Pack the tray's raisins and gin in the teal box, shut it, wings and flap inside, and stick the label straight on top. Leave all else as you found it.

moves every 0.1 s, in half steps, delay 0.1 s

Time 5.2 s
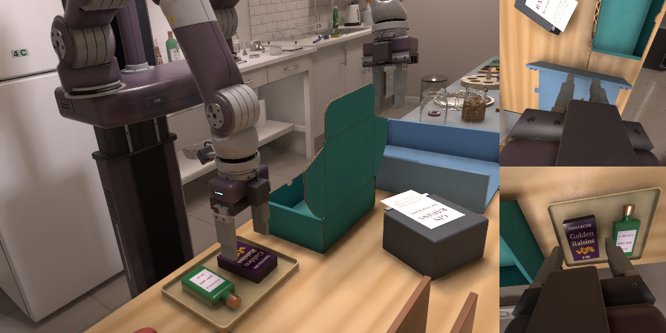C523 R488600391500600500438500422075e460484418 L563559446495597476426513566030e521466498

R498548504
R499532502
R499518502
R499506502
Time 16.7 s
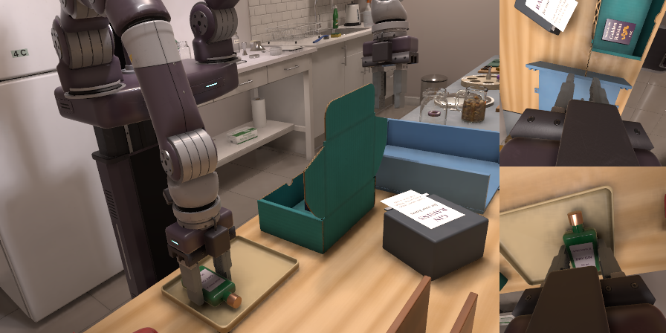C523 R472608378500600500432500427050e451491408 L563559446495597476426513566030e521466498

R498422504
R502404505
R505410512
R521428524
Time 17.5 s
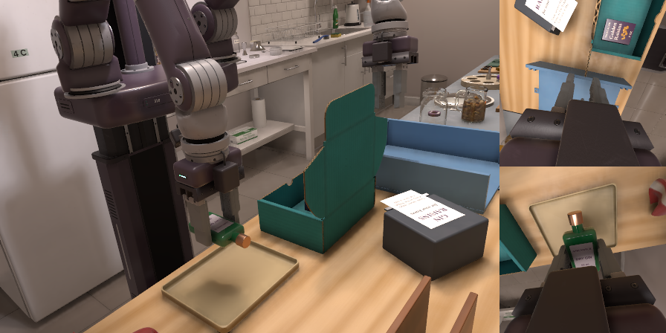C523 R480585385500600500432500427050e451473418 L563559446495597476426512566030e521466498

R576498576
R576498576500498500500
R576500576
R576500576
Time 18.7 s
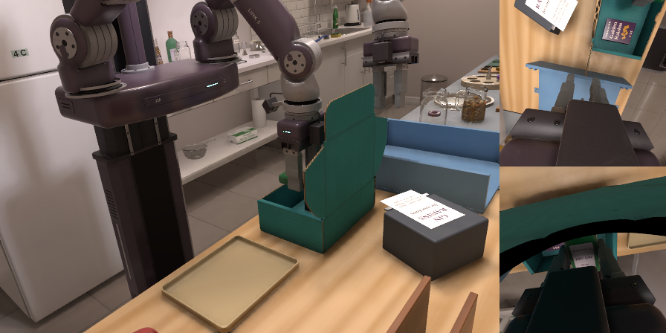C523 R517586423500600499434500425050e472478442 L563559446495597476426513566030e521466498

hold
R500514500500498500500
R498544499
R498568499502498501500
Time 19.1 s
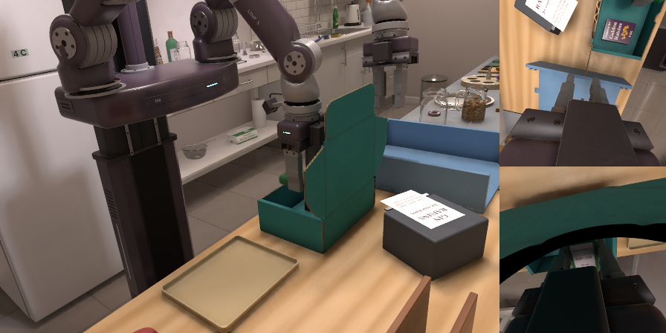C523 R517588423500600500434500425050e474481441 L563559446495597476426513566030e521466498

R498574499503498499500
R498568499501496498500e522552487 Le499504497
R498556499
R497540501
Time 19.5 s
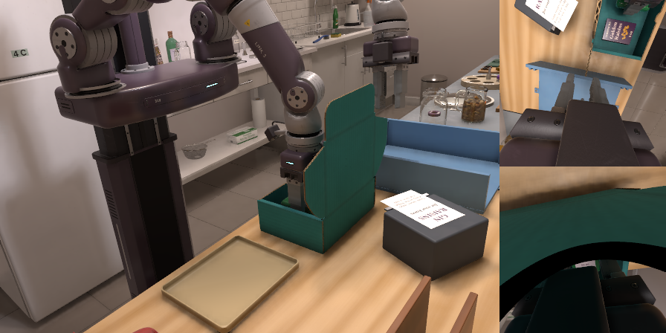C523 R517603422500600501436500423050e478492439 L563559446495597476426513566030e521466498

R497522501
R497510501498500499512
hold
hold
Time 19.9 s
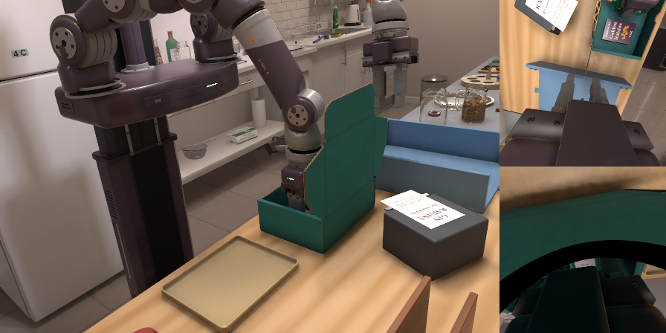C523 R517608422500600500436500423055e479494438 L563559446495597476426513566030e521466498

hold
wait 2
R498454499
R496408498500498500497
R494388495501492498500
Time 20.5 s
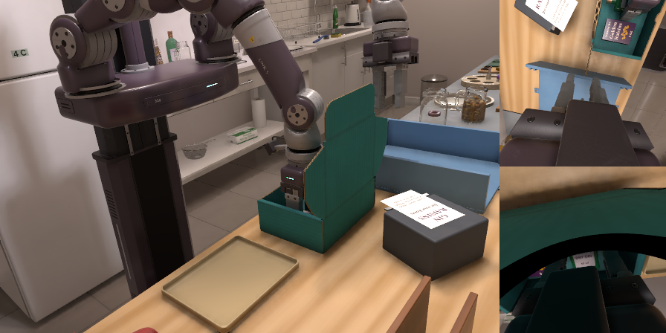C523 R517602422500600500436500423060e477487439 L563559446495597476426512566030e521466498

R488396489499480497497
R481408475498460495500
R473420464497444492497
R469428460496434491500
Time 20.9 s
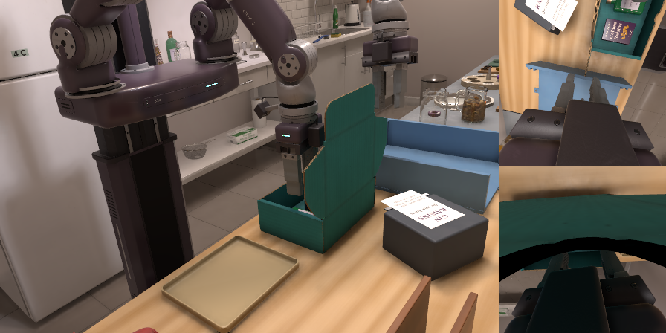C523 R515582418504600499453501412053e468472439 L563559446495597476426512566030e521466498

R467428459494430490497
R470430458494430490500
R475434456495432488497
R484444452496432489500
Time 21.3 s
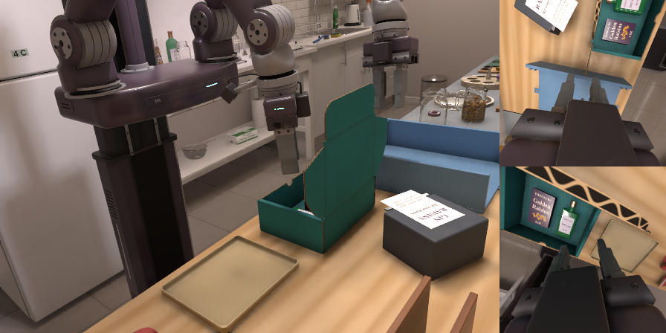C523 R509569411511599499494500400050e460463437 L563559446495597476426512566030e521466498

R496456446496430491497
R510472440494430490500
R522486435495430488497
R531494430495430488500
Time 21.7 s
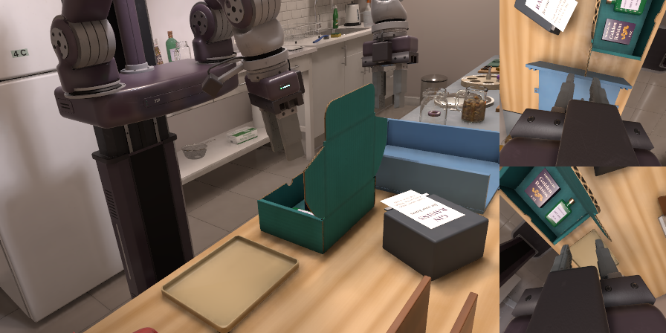C523 R509560398519598504548494412041e455463429 L563559446495597476426513566030e521466498

R532498433495436488497
R519498458495460493500
R507498486497484496497
hold
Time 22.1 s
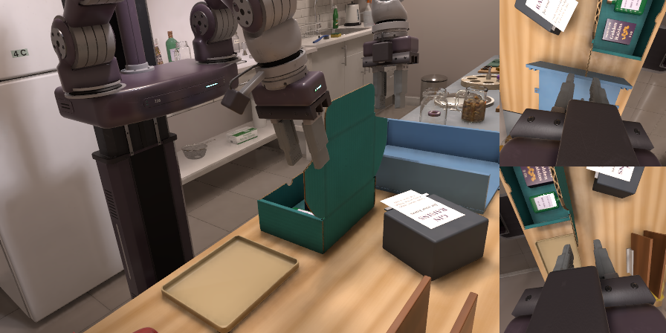C523 R515560386522597509576489436035e457470423 L563559446495597476426512566030e521466498

R498498504498500499497
hold
hold
R497524510504502504500 L496524496506500505500
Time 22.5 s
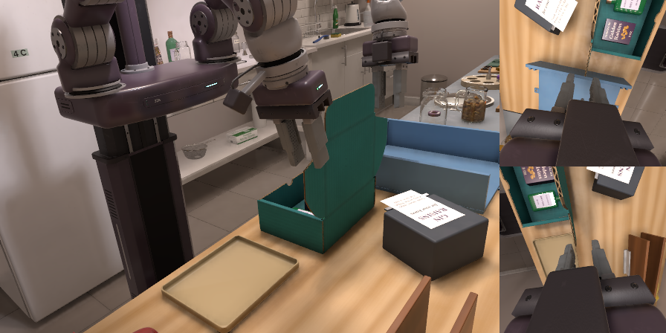C523 R515559386523597508576488436032e457470423 L563559446495597476426513566030e521466498

R495548518511504510500 L490548493511500510500
R497560519512504513500 L487558491512500513500
R498556517510504512500 L488554492510500512500
R499540515505502507500 L491540495505500507500
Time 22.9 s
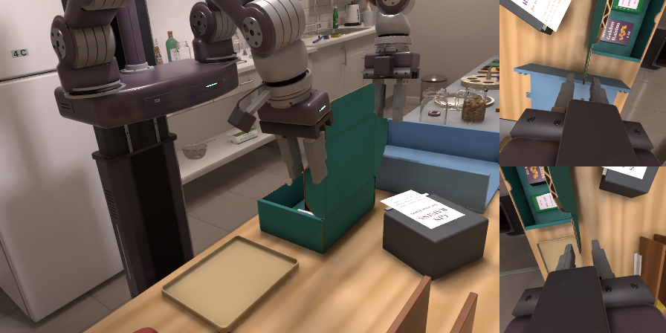C523 R515569389516598514575497434032e461478421 L561569444488598483425502566030e525476492

R499522511 L494524499
R497508505
hold
L497498501
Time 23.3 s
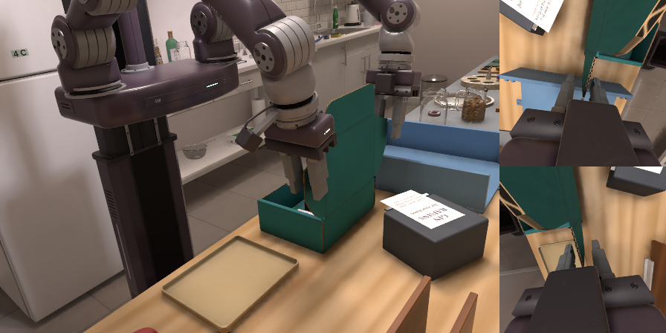C523 R515574391514598516575500434032e462480420 L561573444486598484425500566030e525478491

R499498502500500500497 L498500499500500500497
R499498502500500500497 L497498501500500500497
R499498502500500500497 L499498502500500500497
hold
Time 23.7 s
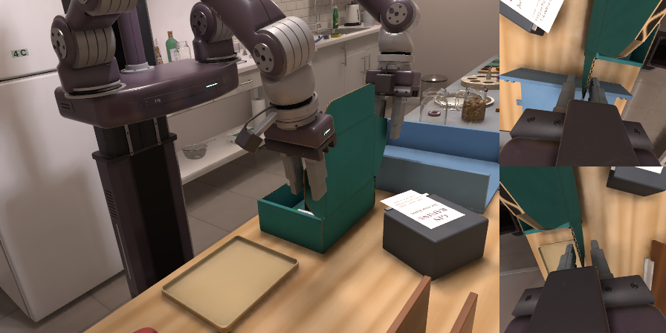C523 R515574391514598516575500434026e463480420 L560573443486598484425500566024e525478491

R497498501500500500497 L499498502500500500497
hold
R497498501500500500497 L497498501500500500497
hold
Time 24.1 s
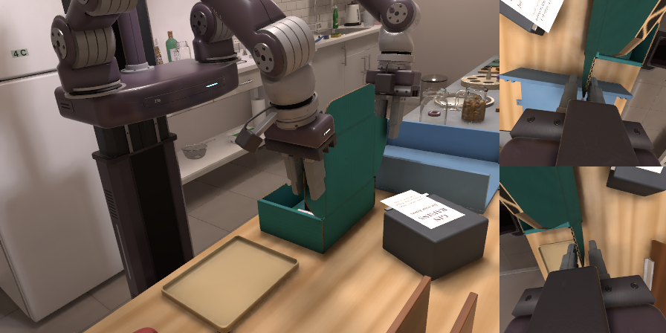C523 R515574391514598516575500434020e463480420 L561574443486598485425500566018e525478491

R498498504500500500497 L496498503500500500497
hold
R499498502500500500497 L499498502500500500497
hold
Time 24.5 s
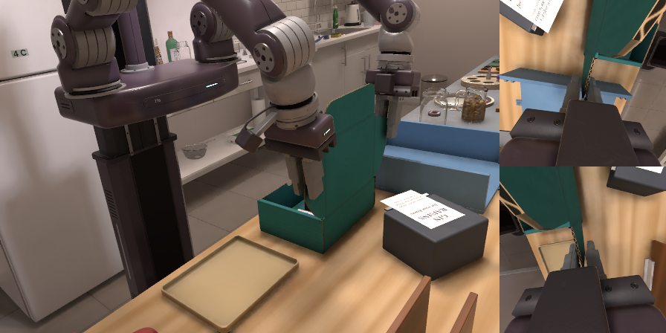C523 R515574391514598516575500434017e463480420 L560574443486598485425500566015e525478491

R497498501500500500497 L499498502500500500497
hold
R497498501500500500497 L497498501500500500497
hold
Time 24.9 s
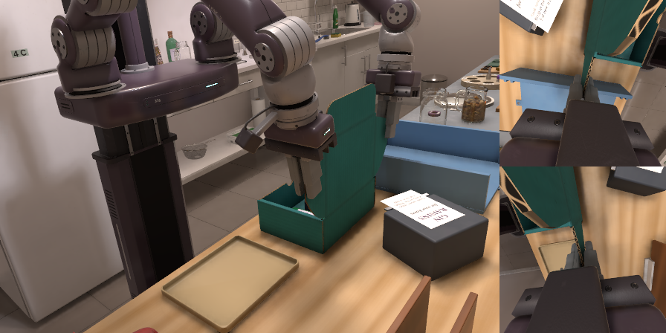C523 R515574391514598516575500434007e463481420 L560574443486598485425499566007e525479491

R499498502500500500497
hold
hold
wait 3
R494498508498518499500 L493498505498482499500
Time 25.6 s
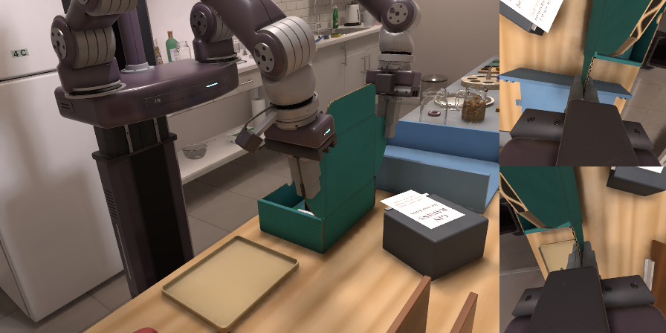C523 R515574391514598516575500434006e463481420 L560574443486598485425499566006e526479491

R488498514498534499500 L487496509498466499500
R486498520500542500500 L480496512498458499500
R488496519500544500500 L481496511498456499500
R490498520500544500500 L480498508500456500500
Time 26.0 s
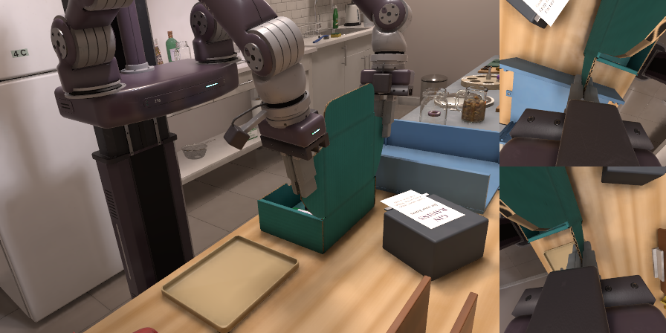C523 R513574393518598512558499418006e460475423 L558573445490598481412500547006e523473493

R492498521499542502500 L479498505500458500500
R494498521501542503500 L478498504500458500500
R495498522502542501500 L479496503500458500500
R495498522500542500500 L479498503500458500500
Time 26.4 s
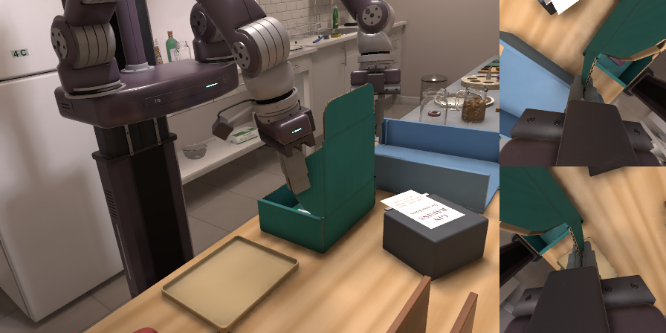C523 R511574396520598506530500405006e459471426 L555574447496598479402500518006e519469494

R497498523500542500500 L478498500500458500500
R497498523500542500500 L479496498500458500500
R500498522502542501500 L480496499500458500500
R501498521502544501500 L479498496500458500500
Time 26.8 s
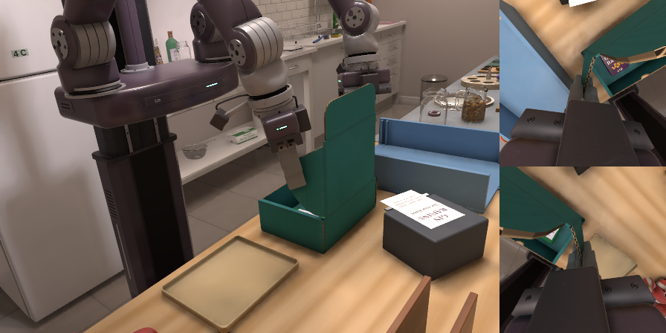C523 R511574399522598500504499400006e459468429 L551573447502598479400501492006e516467494

R503498521500544500500 L479498496499458502500
R503498521500542500500 L480498495499458502500
R503496520500542500500 L480498495498458499500
R505496521500542500500 L481496493498458499500
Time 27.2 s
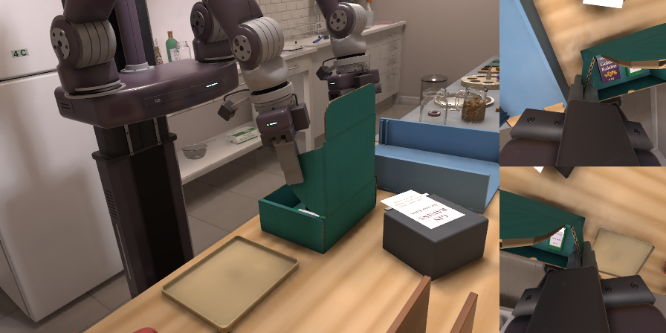C523 R511574403520598493469500405006e460466434 L547574446509598481409500459006e512465492

R506498519500540500500 L482496491500460500500
R504498513500526500500 L489498495500474500500
R501498507499510497508 L495498497498490499508
R502498501492500485500 L499496497487498491500
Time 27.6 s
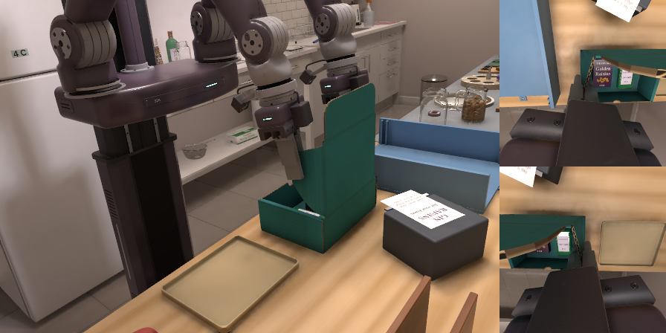C523 R512574406518598489448500415009e462466437 L545574444513598483421500439009e509464490

R504500497484500474500 L503496495476500481500
R503500499481500468500 L502494496472502479500
R504500500481500468500e484502510 L502492496472502479500e497496505
R505500498479500467500 L504494496471500478500e499496502
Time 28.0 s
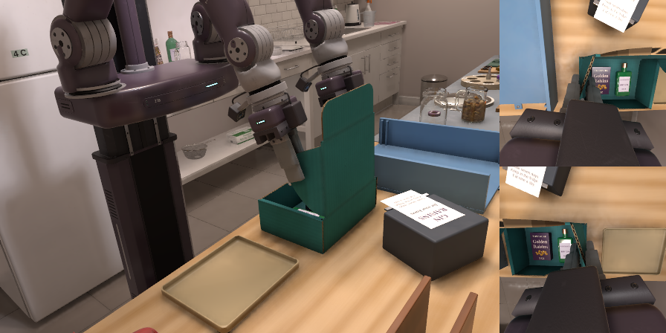C523 R513574406535591479448500415014e459464438 L546573443524592468421500439014e508462493

R505498498479500467500 L504494493469500477500
R504496497477500466500 L504492493469500477500
R504498497479500467500 L503492495470500476500
R506498501484508474500 L500494496483492485500
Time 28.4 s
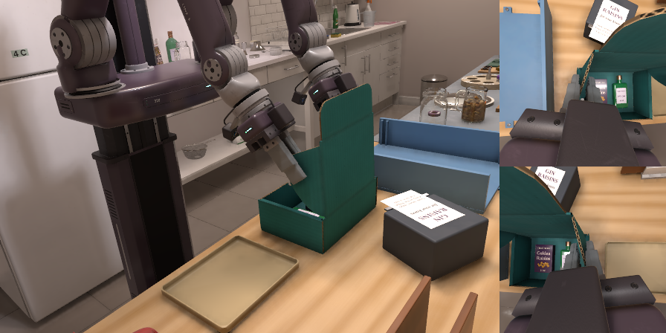C523 R515574405553578468448500415014e458466439 L547572442537580452421500439014e508463493

R506498505489518486500 L495498497498480499500
R505496507495524493500 L491500495509474509500
R505498507497526496500 L488502496512472513500
R504498506496520498500 L488500496509480509500
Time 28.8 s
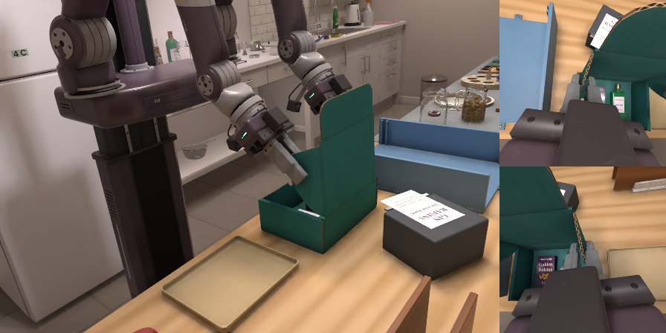C523 R516574405558567454438500422014e462470443 L546572441546577455430500429014e504463489

R502498505498510499497 L492500498504490504497
R501498503500504500497
R499498502500500500497 L497498501500500500497
R499498502500500500497 L497498501500500500497
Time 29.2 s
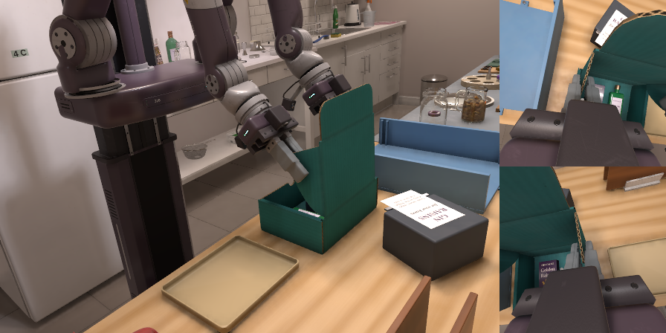C523 R516574406555567449432500427010e463470445 L545572441546579461435500424011e503463488

hold
R499498502500500500497 L497498501500500500497
hold
hold
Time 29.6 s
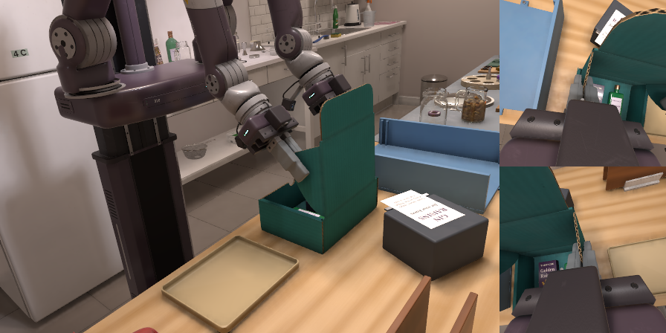C523 R516574406555567449432500427006e463470445 L545572440546579461435500424006e503463488

hold
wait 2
R497502505494498495500 L496502504495500493500
R491506509487498487500 L490508511488500485500
R487510513481500479500 L484510514483500480500
